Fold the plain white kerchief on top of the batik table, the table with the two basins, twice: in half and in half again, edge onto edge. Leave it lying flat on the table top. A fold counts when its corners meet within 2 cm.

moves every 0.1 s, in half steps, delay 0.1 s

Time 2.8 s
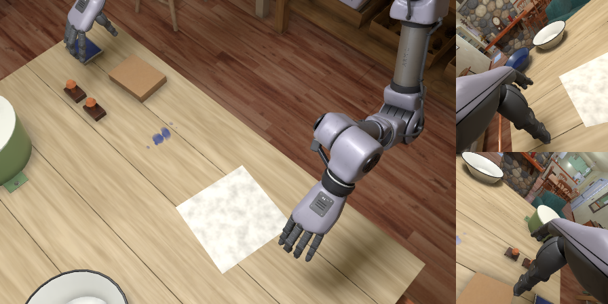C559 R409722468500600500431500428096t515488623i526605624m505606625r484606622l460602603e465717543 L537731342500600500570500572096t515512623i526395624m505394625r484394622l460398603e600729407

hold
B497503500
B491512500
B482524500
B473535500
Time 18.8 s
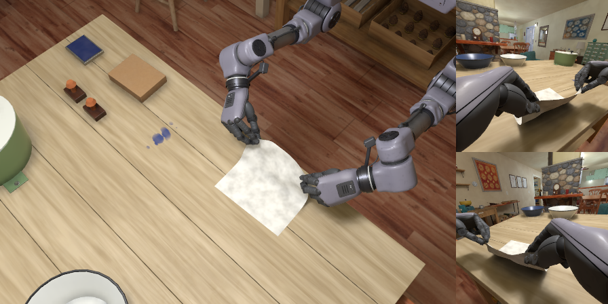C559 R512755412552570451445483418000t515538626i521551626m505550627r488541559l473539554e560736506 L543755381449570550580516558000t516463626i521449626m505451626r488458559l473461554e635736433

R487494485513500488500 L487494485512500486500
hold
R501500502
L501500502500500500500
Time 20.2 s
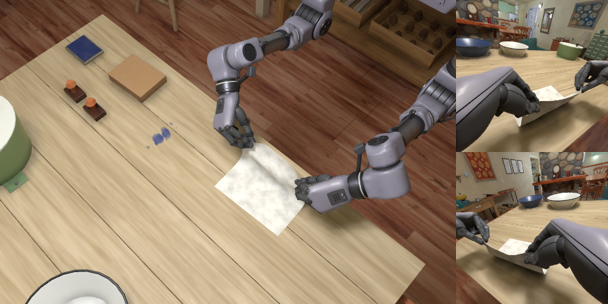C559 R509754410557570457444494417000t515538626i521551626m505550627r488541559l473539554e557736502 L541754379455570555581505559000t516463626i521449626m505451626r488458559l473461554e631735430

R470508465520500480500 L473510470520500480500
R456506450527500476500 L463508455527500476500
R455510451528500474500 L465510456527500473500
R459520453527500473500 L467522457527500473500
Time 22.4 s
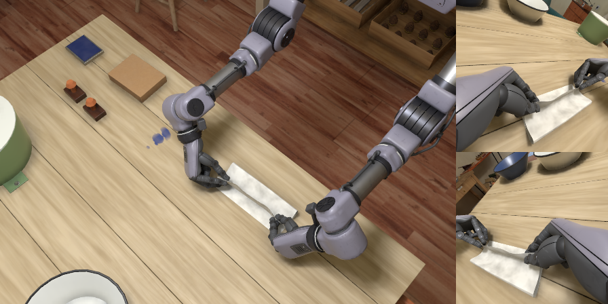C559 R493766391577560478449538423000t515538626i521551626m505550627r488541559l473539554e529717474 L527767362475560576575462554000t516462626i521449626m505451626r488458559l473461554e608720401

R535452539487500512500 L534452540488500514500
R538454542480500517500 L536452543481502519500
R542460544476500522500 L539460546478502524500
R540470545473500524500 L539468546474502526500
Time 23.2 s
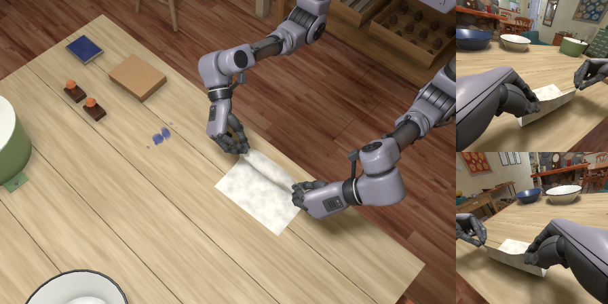C559 R507754407558570458444498417000t515538626i521551626m505549626r488541559l473539554e554735498 L540754377457570556581502559000t515463626i521449626m505451626r488458559l473461554e630735428

L506496508
R497500500498500501500
R499500498
hold
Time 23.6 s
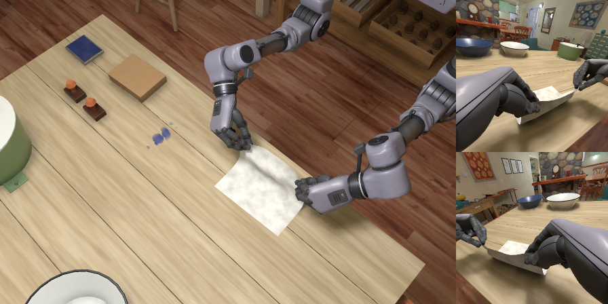C559 R507753408556570457444494418000t515538626i521551626m505549626r488541559l473539554e555735500 L541753378455570555580505559000t515463626i521449626m505451626r488458559l473461554e631735430

hold
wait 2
L497502500
hold
hold
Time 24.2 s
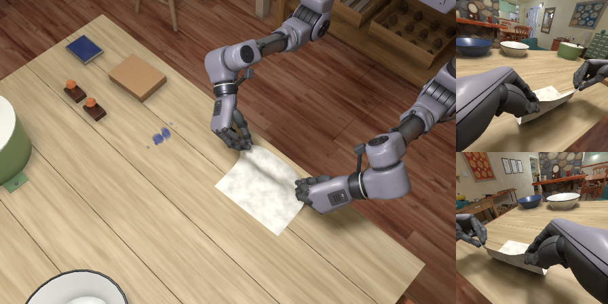C559 R508753408557570457444494418000t515538626i521551626m505549626r488541559l473539554e555735500 L541754378455570555580505559000t515463626i521449626m505451626r488458559l473461554e631735429

hold
hold
R488506487509498491500 L489506488510502493500
R476514473519498481500 L476512473518502484500
R465514461525500477500 L466514460522500476500
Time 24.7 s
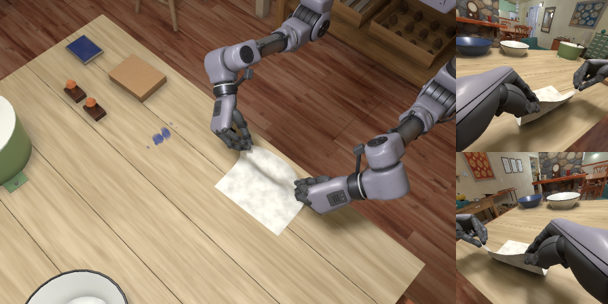C559 R507754406560569460444500417000t515538626i521551626m505549626r488541559l473539554e551734496 L540755377458569559581500559000t515463626i521449626m505451626r488458559l473461554e628734425

R465518461527502476500 L466518460526500474500
R466526463527500476500 L467526462527500473500
R467532462527500476500 L469532461526500474500
R467540465524500478500 L469540464522500476500
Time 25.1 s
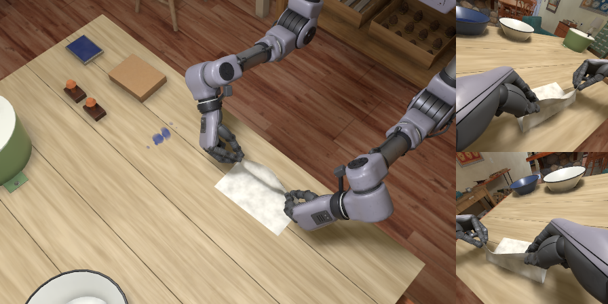C559 R500759399572564472447525419000t515538626i521551626m505549626r488541559l473539554e538726483 L533759370470563571579474556000t515463626i521449626m505451626r488458559l473461554e616727411

R472548468518500484500 L472548468516500481500
R477550475511500492500 L477550475509498489500
R482542479505502496500 L483542480
R490528490 L492528489
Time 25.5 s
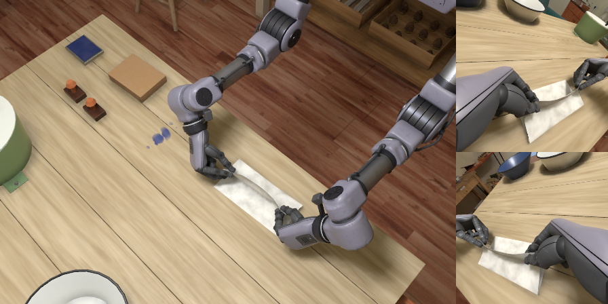C559 R495767393578558479450539423000t515538626i521551626m505549626r488541559l473539554e529718474 L528768364476558578575460553000t515463626i521449626m505451626r488458559l473461554e608720401

hold
hold
L501500502500500500500
hold
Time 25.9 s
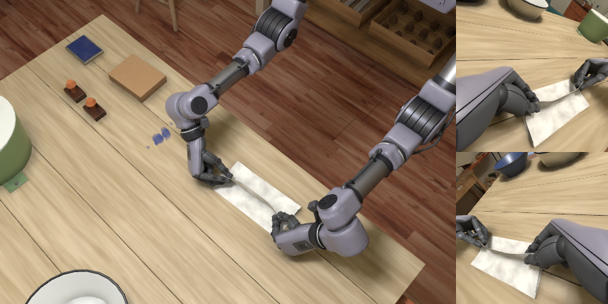C559 R494770392578558479450540423000t515538626i521551626m505549626r488541559l473539554e529717474 L527770363476559577575460553000t515463626i521449626m505451626r488458559l473461554e607719401

L500500500
hold
hold
R494506492502500499500 L495504494502500499500
R488510484503500498500 L492510486503500498500
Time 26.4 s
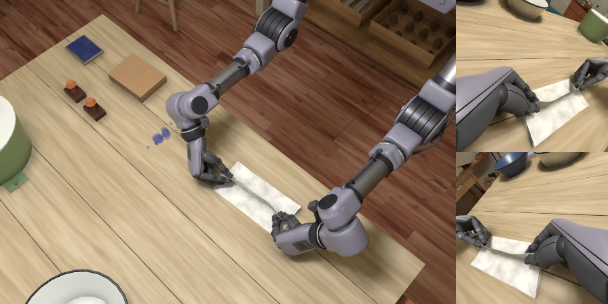C559 R494770392579558479450540423000t515538626i521551626m505549626r488541559l473539554e528716473 L527771363476558578575460553000t515463626i521449626m505451626r488458559l473461554e607718400

R484510477503500498500 L486512481502500496500
R487508482503500498500 L487510482502500496500
R493506490 L493506490
hold
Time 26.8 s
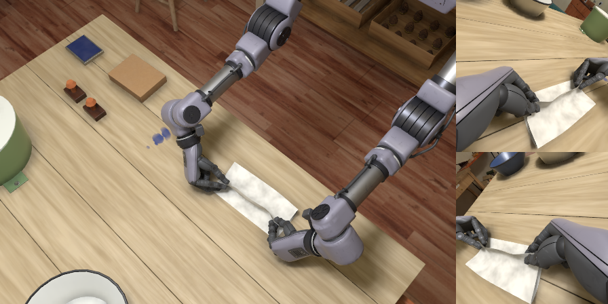C559 R491772388580557480451542424000t515538626i521551626m505549626r488541559l473539554e523709467 L525772359478557579574457552000t515463626i521449626m505451626r488458559l473461554e603713395

L500500500
hold
hold
hold
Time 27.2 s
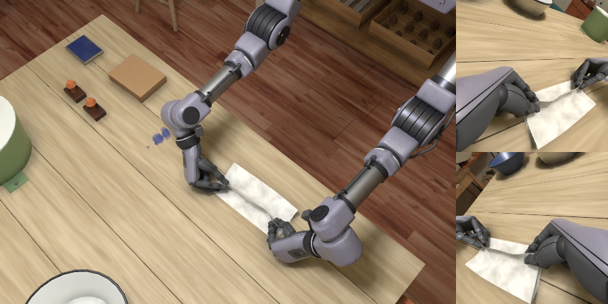C559 R491772388579557480451542424000t515538626i521551626m505549626r488541559l473539554e523709467 L524772359478557579574457552000t515463626i521449626m505451626r488458559l473461554e602712395

hold
hold
R500500500497498502500t501510497i500496499m500496498 L498500501498502504500t500491497i500505498m500503498
R500500503494498505500t500500499i501506501m500506500r500500502l500500502 L495500504495502506500t500500499i500496501m500493500r500501502l500500502
R498500501488496511500t500486499i502518502m500519500r500499505l500499504 L494500502489504513500t499514499i502481501m500480500r500501505l500501504
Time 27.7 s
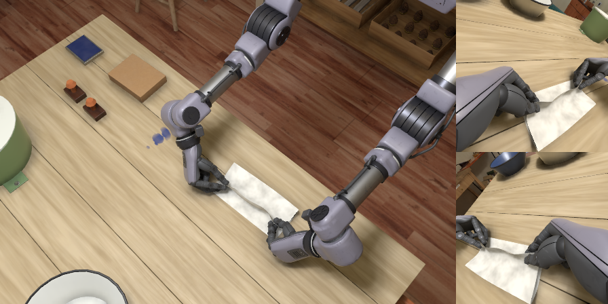C559 R491772388579558480451540423000t515538626i521552626m505550627r488541559l473539554e523710468 L524772359477558578575460552000t515463626i521450626m505450626r488458559l473461554e603713395

R500498500485496516500t500478499i502524500m500523499r500499506l500499505 L494498502486506518500t500521499i502475501m500477500r500501506l500501505
R501496494480494520500t500479499m500520499r500499505l500499504 L496498501482508520500i502477498m500479499r500501505l500501504
R503496493479494518500i501512498m500513499 L494496499482508520500i501487498m500487499
R499496491477494519500 L490496497482508523500
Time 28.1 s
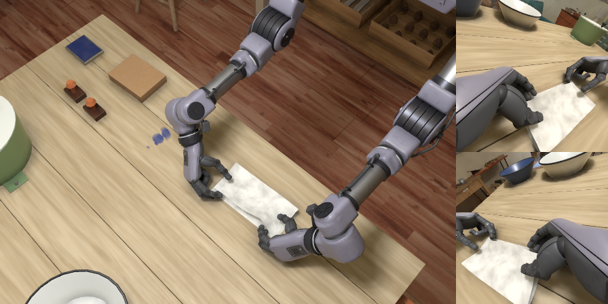C559 R491772387572565475450523417043t515517624i523576626m505575625r489540566l473537559e527715472 L523772359473563572582476552044t515483625i523424625m505424625r489460566l473463559e605716398

R499496488476494522500 L488494497482508526500
R498496484476492522500 L485496496479508525500i500499500
R498494480476492522500m500501500 L482498496479508525500
R495496479476494522500 L480496492479508525500
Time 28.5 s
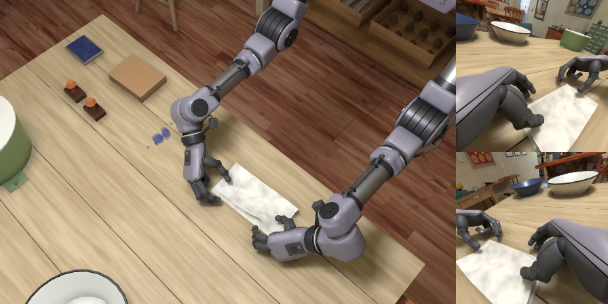C559 R490771384563570467452501412048t515515624i523578625m505578625r489540566l473537559e529717473 L519771358465568565588498548048t515485625i523422625m505422625r489460566l473463559e607717398

R495498479475494523500 L479496491479510525500
R496500481475494520500 L480500492480510524500
R493500480477494519500 L480500492482508523500
R493502483480494517500 L483502493485506521500
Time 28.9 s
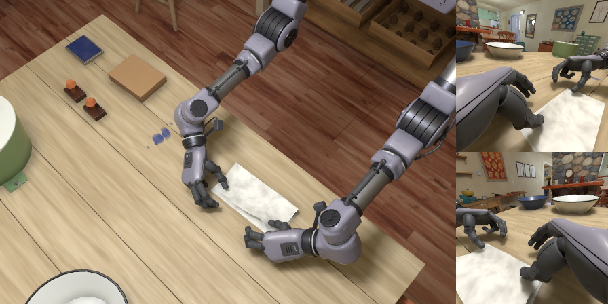C559 R489771379554573457458479412048t515515624i523578625m505578625r489540566l473537559e528717473 L515771356457570557589520541048t515485625i523422625m505421625r489460566l473463559e605714395

R495504486485494516500 L488504494487506517500
R495504489487496512500 L491504494488504514500
R498502494491498509500 L495502496490504510500
R499502498 L497502500
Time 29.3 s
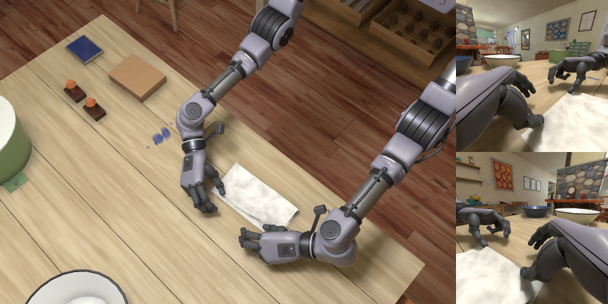C559 R487772377548573452463467413048t515515624i523578625m505578625r489540566l473537559e525714472 L513772355452570553588532536048t515485625i523422625m505421625r489460566l473463559e603710391

R502500499498500501500
hold
hold
hold
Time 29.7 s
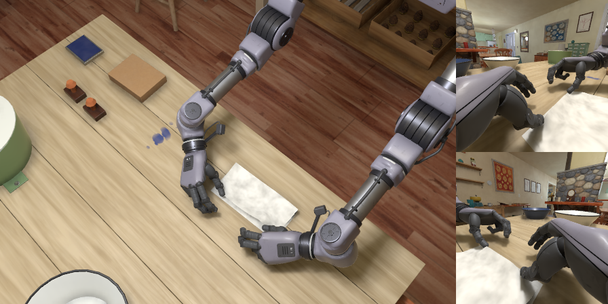C559 R488772376548573451463466413048t515515624i523578625m505578625r489540566l473537559e526715472 L512772355452570553588533535048t515485625i523422625m505421625r489460566l473463559e603709390

hold
R504488502497498502500 L504488502498502504500
R511474505494498505500 L506474505496502508500
R520470503487496512500 L506470515489504513500
R528474497482494516500 L498470524486506518500
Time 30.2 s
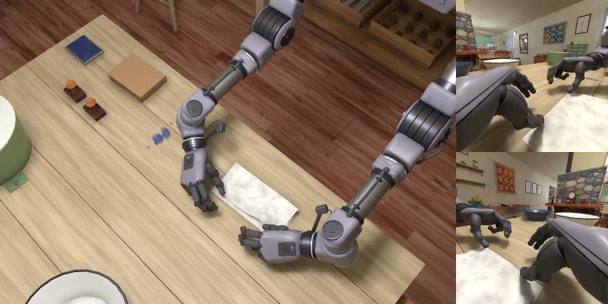C559 R489768377547573450465463414048t515515624i523578625m505578625r489540566l473537559e529719476 L513768356450570552587537533048t515485625i523422625m505421625r489460566l473463559e607715394

R531482488487496512500 L487480529489506515500
R531492482494498505500 L482490526
R524498485 L487498517
hold
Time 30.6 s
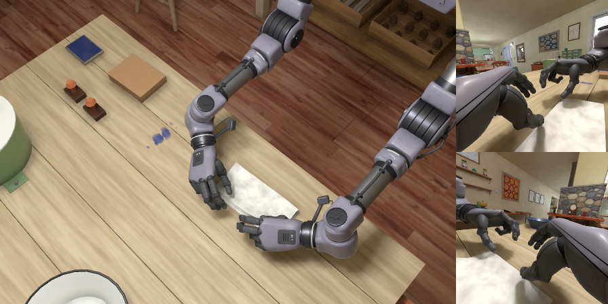C559 R495765374543572445470454416048t515515624i523578625m505578625r489540566l473537559e535721476 L510765361446569549584546528048t515485625i523422625m505421625r489460566l473463559e608718399

hold
hold
R498514501 L500514500
R498526501 L500528497
